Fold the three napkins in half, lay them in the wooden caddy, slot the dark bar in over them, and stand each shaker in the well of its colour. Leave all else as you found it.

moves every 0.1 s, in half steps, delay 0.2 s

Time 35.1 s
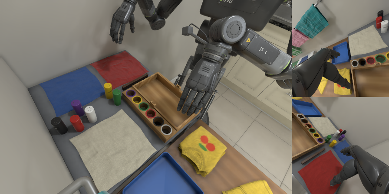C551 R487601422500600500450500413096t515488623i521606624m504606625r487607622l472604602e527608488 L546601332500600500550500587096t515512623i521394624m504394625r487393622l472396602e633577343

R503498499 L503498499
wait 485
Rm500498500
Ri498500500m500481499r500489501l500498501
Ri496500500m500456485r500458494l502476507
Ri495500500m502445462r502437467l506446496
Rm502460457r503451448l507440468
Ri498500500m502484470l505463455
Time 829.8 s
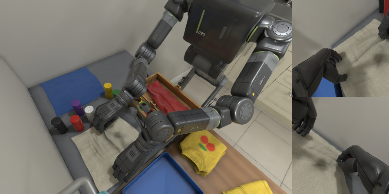C551 R471650324468591473431458441000t516553619i522558626m503556625r487552622l473553610e512630430 L497652290499600499576501565051t515486624i521420625m504420625r487419622l473418609e592611329

L501506503
L502508501
L502510501
hold
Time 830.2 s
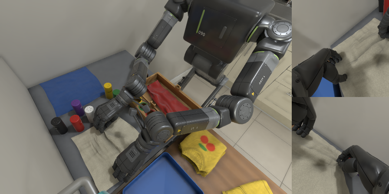C551 R471650324468591473431458441000t516553619i522558626m503556625r487552622l473553610e512630430 L497652290499600499576502565051t515487624i521420625m504420625r487419622l473418609e592611330

Lt501500501m500499500
hold
hold
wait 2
R500496500
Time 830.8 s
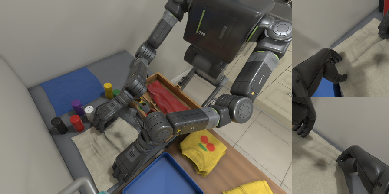C551 R471650324468591473431458441000t516553619i522558626m503556625r487552622l473553610e512630429 L497652290499600499576501565052t514487625i521420625m504420625r487419622l473418609e591610330

R500494500
Lt502499500
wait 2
Lt501499500r500502500l500501500
Lt501494500i500503500m500502500r500506500l500505500
Lt501488499i500506500m500503500
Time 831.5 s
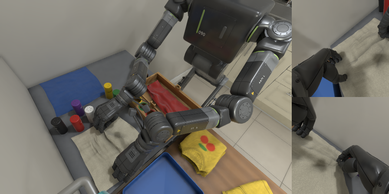C551 R470650324468591473431458441000t516553619i522558626m503556625r487552622l473553610e512629429 L497652290499600499576501565052t514487624i521420625m504420625r487419622l473418609e591610330

Lt502484498i500508499m500504499l499504500
Lt502481497i500508499m500505499r500503500l499503500
Lt502483498r500503500l500503500
Lt501487499i500503500m500504500r500504500l500504500
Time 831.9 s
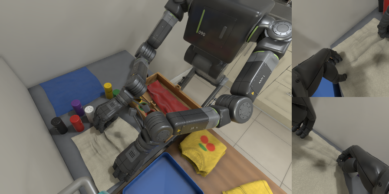C551 R471650324468591473431458441000t516553619i522558626m503556625r487552622l473553610e512629429 L497653290499600499576501565046t514485624i521424625m504422625r487425622l473423609e591611330

Lt501495500r500504500l500504500
R502498501 Lt500498500m500502500r500504500l500504500
Lt501500500i499500500r500501500l500501500
Lt500503501i500499501m500500501r500498500l500498500
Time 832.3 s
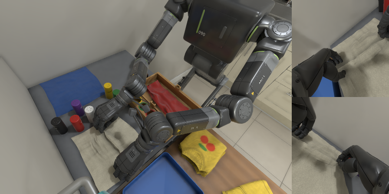C551 R470650324468591473431458441000t516553619i522558626m503556625r487552622l473553610e512629429 L497653290499600499576501565030t515474623i521430625m504427624r487429622l472427609e591611330

Lt500505501i500498501r500496500l500496500
Lt500503501i500499501m500501501r500498500l500498500
Lt500504501i500498500
Lt500502501i500499500m500502500r500502500l500502500
